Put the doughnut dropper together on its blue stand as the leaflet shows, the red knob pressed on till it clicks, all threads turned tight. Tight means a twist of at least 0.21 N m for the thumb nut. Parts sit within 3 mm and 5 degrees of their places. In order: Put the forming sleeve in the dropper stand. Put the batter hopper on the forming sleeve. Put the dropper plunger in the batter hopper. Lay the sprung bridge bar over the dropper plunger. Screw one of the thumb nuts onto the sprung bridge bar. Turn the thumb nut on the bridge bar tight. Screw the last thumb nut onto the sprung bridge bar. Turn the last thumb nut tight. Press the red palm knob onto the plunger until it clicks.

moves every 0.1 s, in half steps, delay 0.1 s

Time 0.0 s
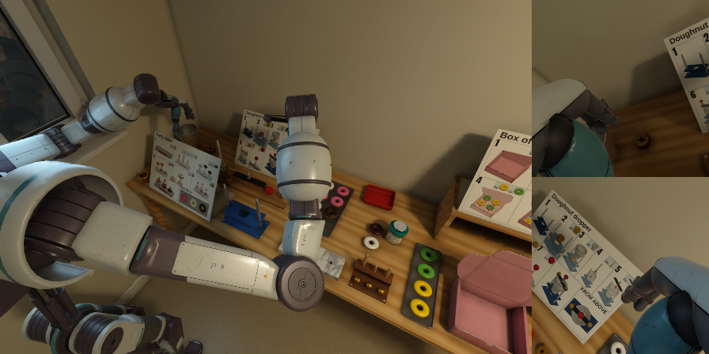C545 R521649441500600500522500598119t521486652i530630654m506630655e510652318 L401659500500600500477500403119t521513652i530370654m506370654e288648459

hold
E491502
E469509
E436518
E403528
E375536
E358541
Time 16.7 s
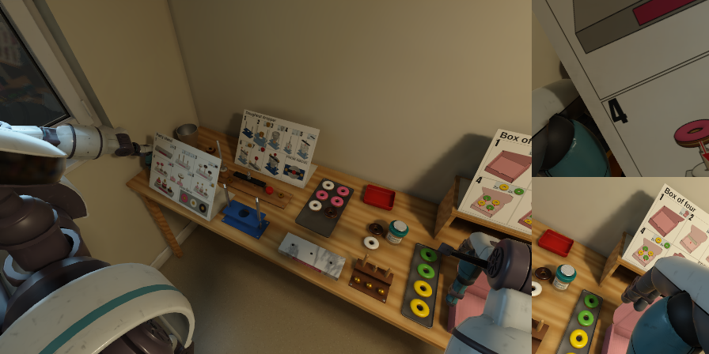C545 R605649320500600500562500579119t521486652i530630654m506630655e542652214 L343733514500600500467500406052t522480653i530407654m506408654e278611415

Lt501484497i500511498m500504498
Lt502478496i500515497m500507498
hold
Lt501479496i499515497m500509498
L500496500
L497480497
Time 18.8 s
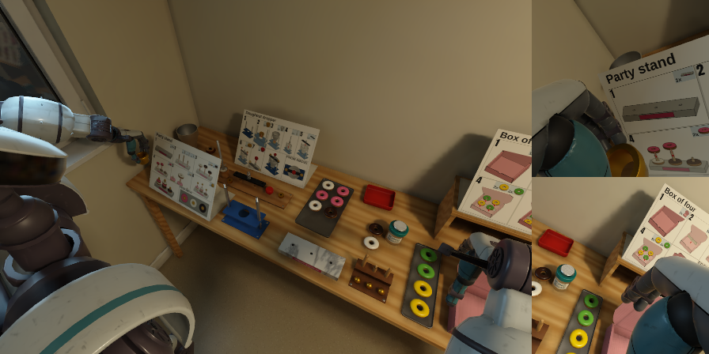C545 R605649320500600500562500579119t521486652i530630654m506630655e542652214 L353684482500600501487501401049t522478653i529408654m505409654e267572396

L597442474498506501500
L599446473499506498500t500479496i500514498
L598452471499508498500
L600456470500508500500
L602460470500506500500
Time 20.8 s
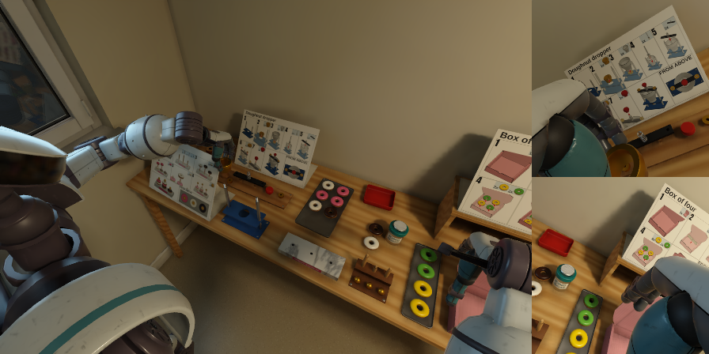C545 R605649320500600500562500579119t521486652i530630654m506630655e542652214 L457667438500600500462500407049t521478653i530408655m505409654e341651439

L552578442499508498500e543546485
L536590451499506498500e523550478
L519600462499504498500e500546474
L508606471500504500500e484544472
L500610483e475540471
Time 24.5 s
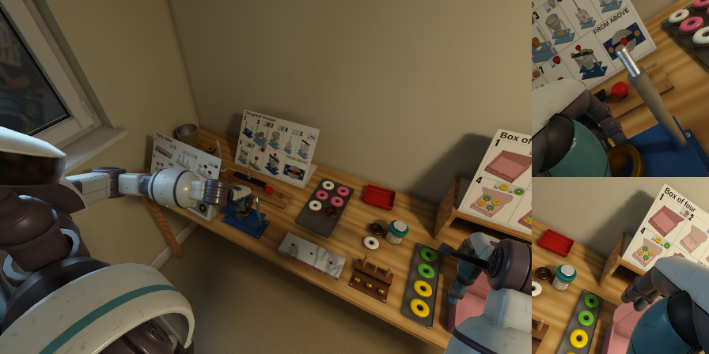C545 R605649320500600500562500579119t521486652i530630654m506630655e542652214 L468721425500600500457500410050t521478653i530408655m505409654e342673426

L500502500t500501500i500499500m500499500
hold
Li500498500m500499500
Lt500500499m500499500
Lt500502500i500496500m500497500
Lt500506500i500491500m500491500
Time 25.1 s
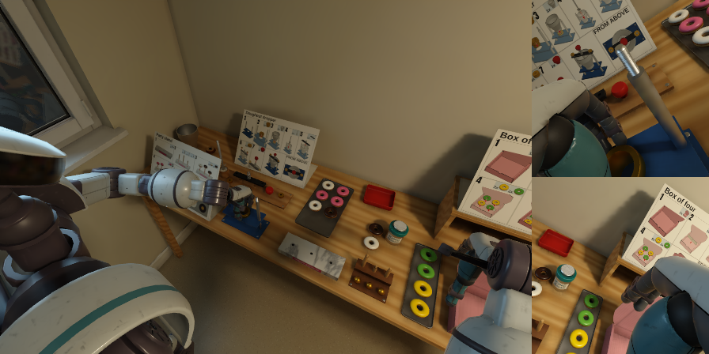C545 R605649320500600500562500579119t521486652i530630654m506630655e542652214 L468721425500600500457500410055t521482653i530407655m505407654e342673426

Lt500509500i500486500m500486500
Lt500507500i500490500m501484500
Lt500503500i500496500m501490500
Lm500499500
Lm500504500
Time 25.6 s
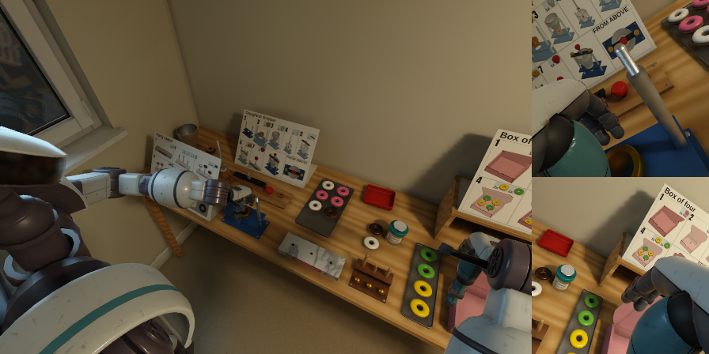C545 R605649320500600500562500579119t521486652i530630654m506630655e542652214 L468721425500600500457500410076t521490653i530394655m506392654e342673426

hold
hold
L500474500t500496500i500504500m500502500e504488511
L501446502t500492500i500507500m500505500e507478517
L499416509t500489500i500510500m500508500e507470523
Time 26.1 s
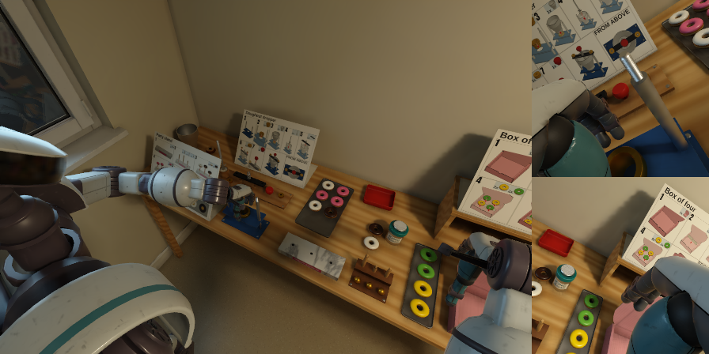C545 R605649320500600500562500579119t521486652i530630654m506630655e542652214 L468714425500600500457500410065t521484653i530400655m506398654e343671428

L496402517t500489500i500510500m500510500e509464527
L492400529t500490500i500511500m500511500e503460529
L489400541t500491500i500511500m500511500e497454529
L482404552t500491500i500506500m500511500e488448529
L476410559498500501500t500493500i500505500m500505500e480448525
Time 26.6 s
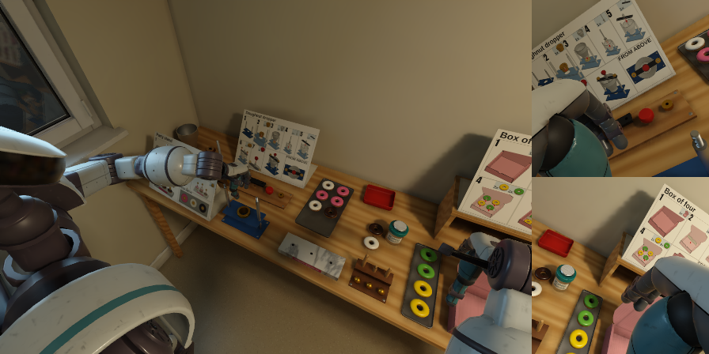C545 R605649320500600500562500579119t521486652i530630654m506630655e542652214 L465688435500600500457500410035t521469653i530414655m506415654e342660435

L469418567496500501500t500498500i500504500m500504500e470446523
L463426573494500502500t500501500i500501500m500501500
L455438581495502504500t501495499i500504499m500503500
L449448583494502502500t500499500i500501500m500501500
L446458586496500501500t500498500i500502500
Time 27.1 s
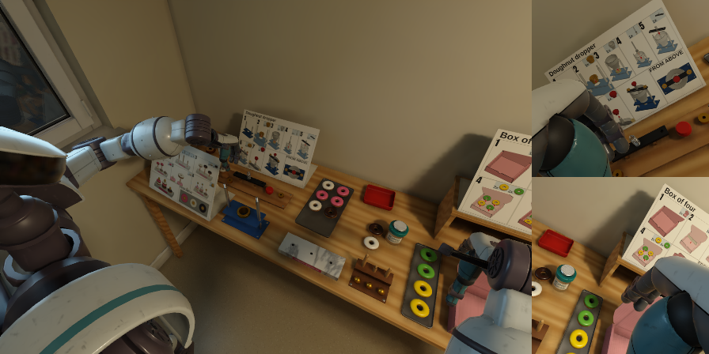C545 R605649320500600500562500579119t521486652i530630654m506630655e542652214 L455672453498600496456496410027t522466653i530419654m506418654e332647439

L443466588496500501500t500494499i500505499m500502499
L438476587496500501500t500500501i500499500m499500500e442456495
L435484589496500501500t500502500m500500501e441458492
L434492587496500501500m500499501e446464489
L432500588494502502500
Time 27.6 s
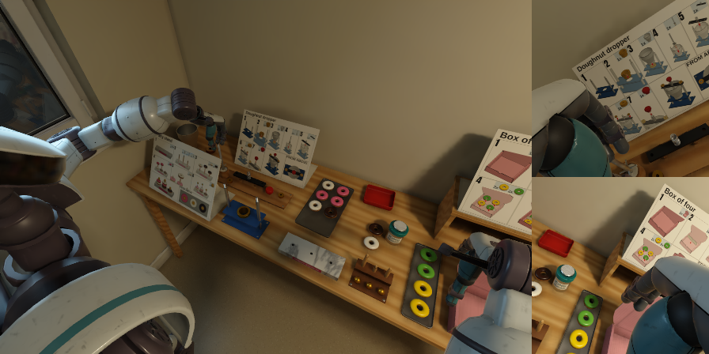C545 R605649320500600500562500579119t521486652i530630654m506630655e542652214 L438666476496600492456491411028t521466653i530418654m506418655e317636437

L431506586
L431510586496500501500
L430516584496500501500
L430518584496500501500
L430524582497500503500
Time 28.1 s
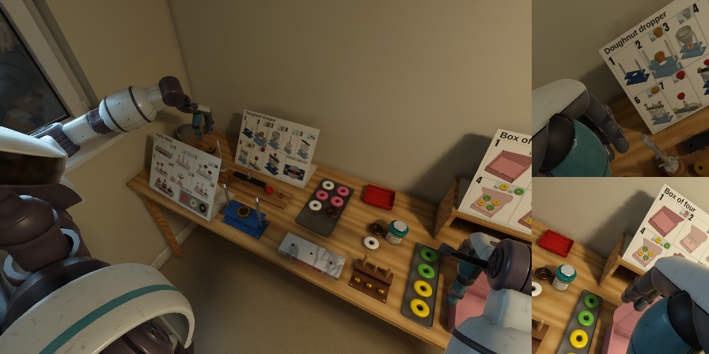C545 R605649320500600500562500579119t521486652i530630654m506630655e542652214 L420669499494599487455486412029t521467653i530418654m506418655e307631434

L432528582497500503500
L432530582496500501500e485488495
L432530582496500501500
L433532579
L435536578499502503500
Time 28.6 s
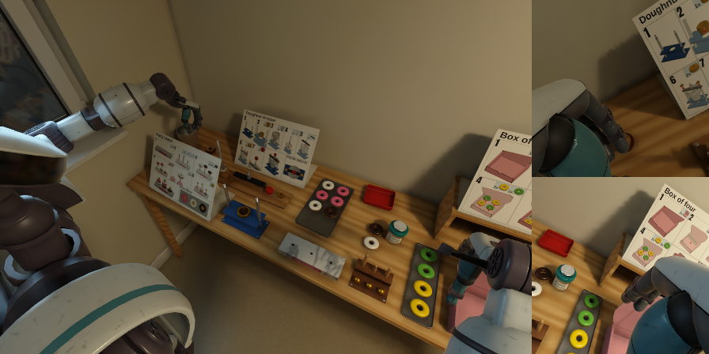C545 R605649320500600500562500579119t521486652i530630654m506630655e542652214 L401677520492598483455482412029t521467653i530418654m506418655e305630433

L433538579497502503500
L435540578497500503500
L435542578497500503500
L436542577
L437542579
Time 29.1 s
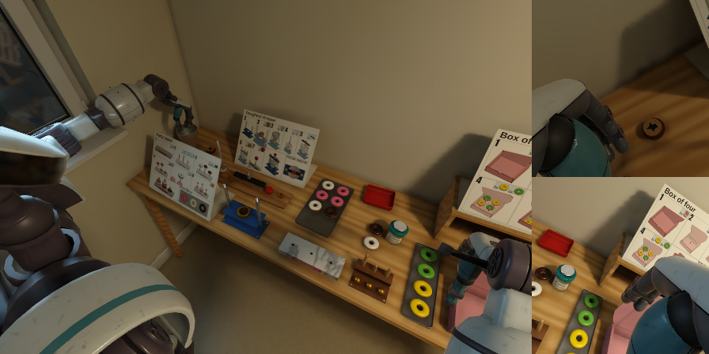C545 R605649320500600500562500579119t521486652i530630654m506630655e542652214 L383688540490597479455477414029t521467653i530418654m506418655e312633436

L437544579
L438544577
L443544573e559500524
L456536561e559496524
L469524545503500501500e549496519
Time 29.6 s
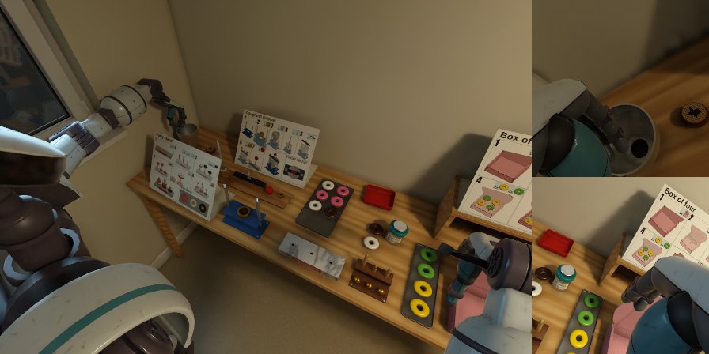C545 R605649320500600500562500579119t521486652i530630654m506630655e542652214 L368698559490597479455477414029t521467653i530418654m506418655e326634441

L485516521
hold
L500496500
hold
hold
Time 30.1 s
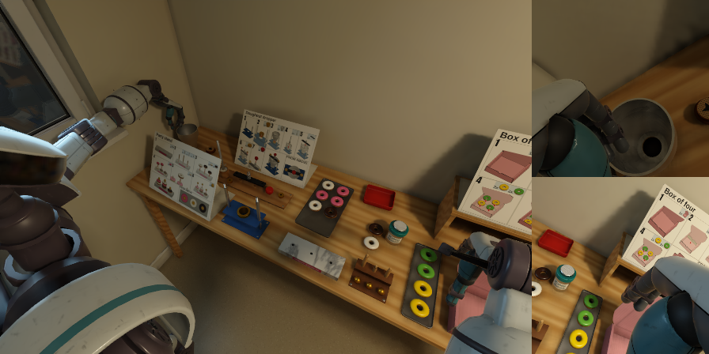C545 R605649320500600500562500579119t521486652i530630654m506630655e542652214 L366700562490597480455478414029t521467653i530418654m506418655e329634442

hold
L503502501
hold
hold
hold
B504500500
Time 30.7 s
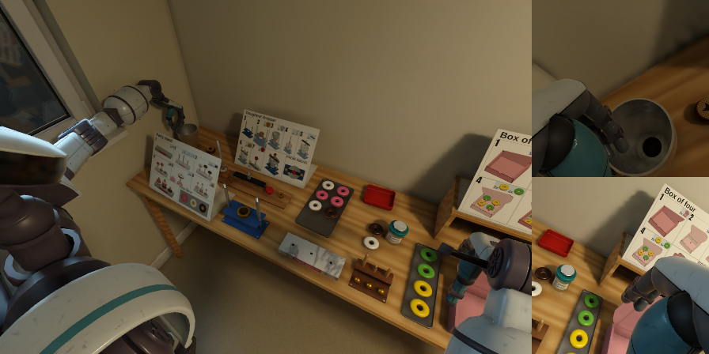C545 R605649320500600500562500579119t521486652i530630654m506630655e542652214 L366701562490597480455478414029t521467653i530418654m506418655e330634443

B516500500
B532500500
B546500500
B551500500
B548500500
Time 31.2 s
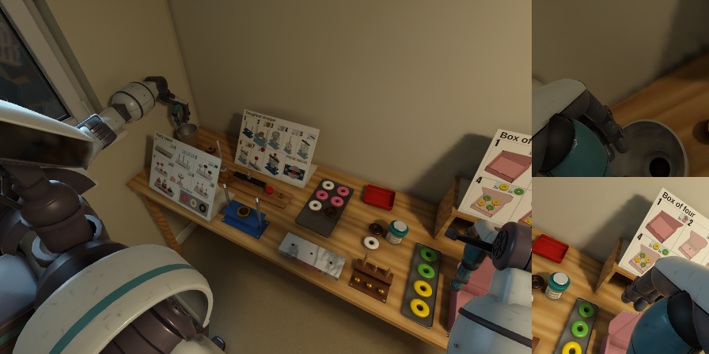C545 R616649333500600500562500579119t521486652i530630654m506630655e553652227 L377701576490598480455478414029t521467653i530418654m506418655e340635456

B537500500
B520500500
hold
hold
hold
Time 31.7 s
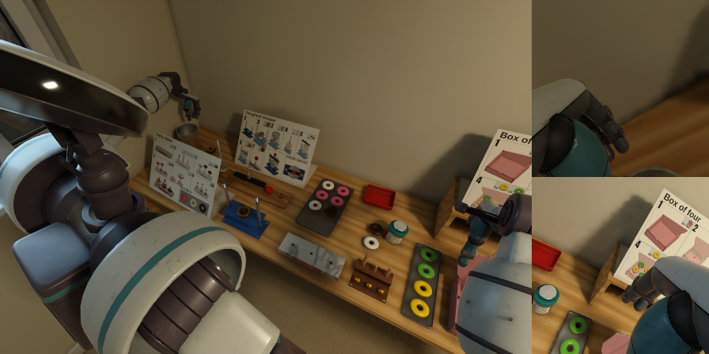C545 R622649340500600500562500579119t521486652i530630654m506630655e559652235 L382700583490598480455478414029t521467653i530418654m506418655e347634464

hold
hold
hold
hold
hold
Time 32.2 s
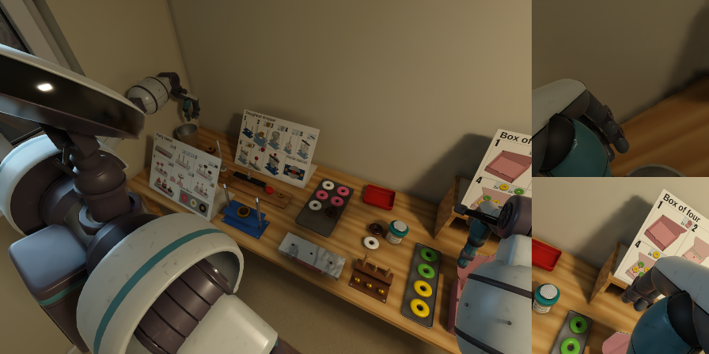C545 R622649342500600500562500579119t521486652i530630654m506630655e559652235 L383701584490597480455478414029t521467653i530418654m506418655e347634464

hold
hold
L499520503
L497538503
L496550501
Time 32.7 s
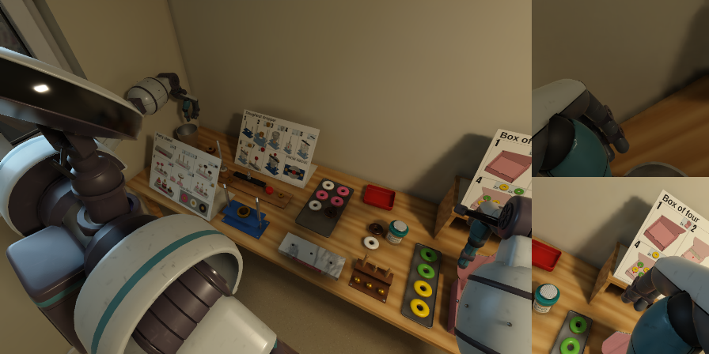C545 R622649341500600500562500579119t521486652i530630654m506630655e559652235 L383706584490597480455478414029t521467653i530418654m506418655e348636464

L498550501
L497546499
L500538500
L503522501
hold
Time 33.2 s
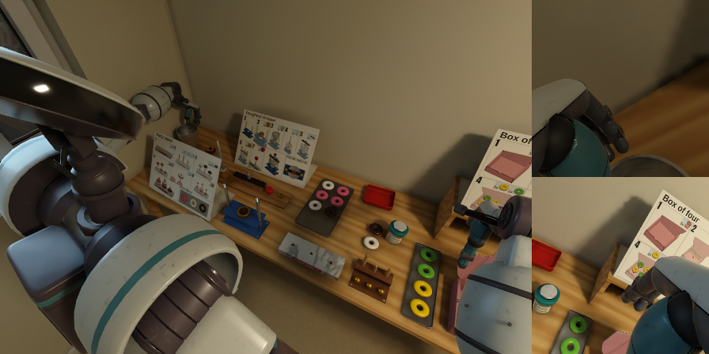C545 R622649341500600500562500579119t521486652i530630654m506630655e559652235 L382715584490597480455478414029t521467653i530418654m506418655e352639464

L500500500
hold
hold
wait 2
L498500501
hold
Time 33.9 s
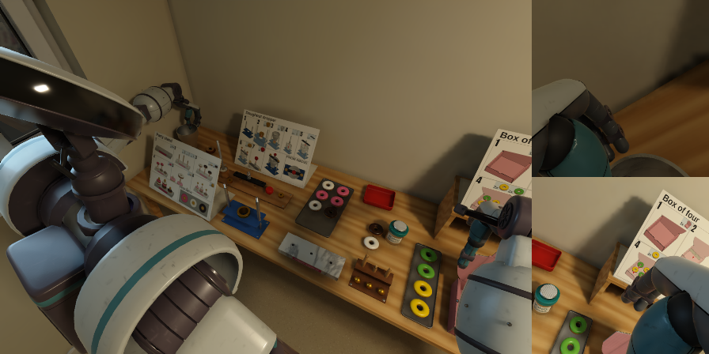C545 R622649341500600500562500579119t521486652i530630654m506630655e559652235 L382715584490597480455478414029t521467653i530418654m506418655e352639464

hold
hold
Lt500497500i500503500m500504499
Lt500495500i500504500m500506499
Li500505500
Lt500497500i500505500m500504500
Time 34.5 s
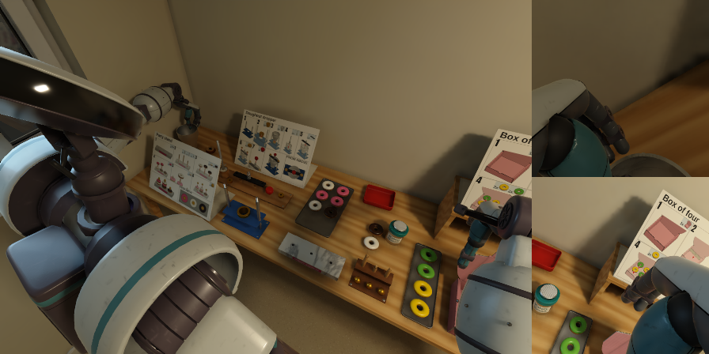C545 R622649341500600500562500579119t521486652i530630654m506630655e559652235 L382715584490597480455478414020t521463653i530421655m506423654e352639464

Lt500497500i500505500m500504500
Lt500497500i500505500m500504500
Lt500497500i500505500m500504500
Lt500497500i500505500m500504500
Lt500497500i500505500m500504500
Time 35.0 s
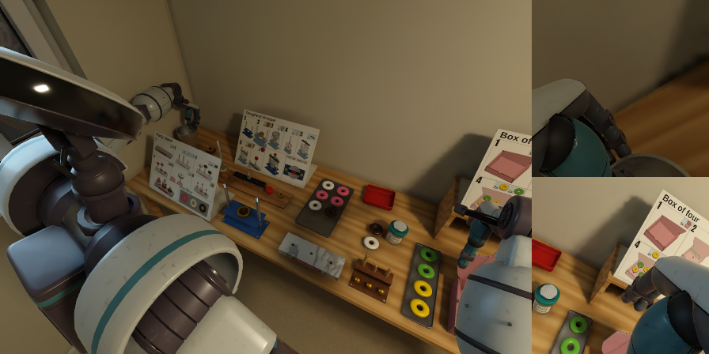C545 R622649341500600500562500579119t521486652i530630654m506630655e559652235 L382715584490597480455478414011t522459653i530428655m506428654e352639464

Lt500497500i500505500m500504500
Lt500496500i500505500m500504500
Li500501499m500504500
Lt499499500i500500499m500503500
Lt501489496i499510496m500503498
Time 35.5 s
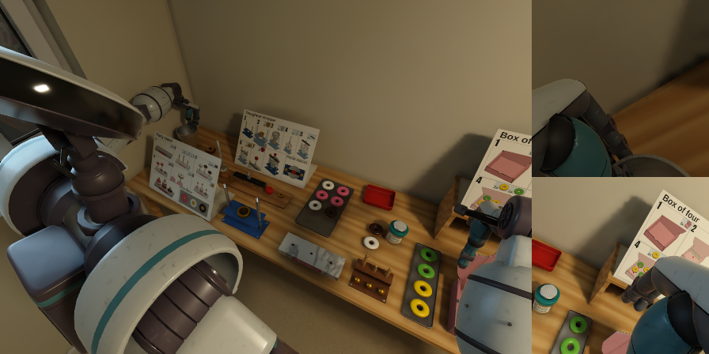C545 R622649341500600500562500579119t521486652i530630654m506630655e559652235 L382715584490597480455478414002t522455653i530433655m506434654e352639464

Lt503476490i499519493m501506496
Lt504466484i499525489m501509494
Lt504467485
Lm500510495
L501484497
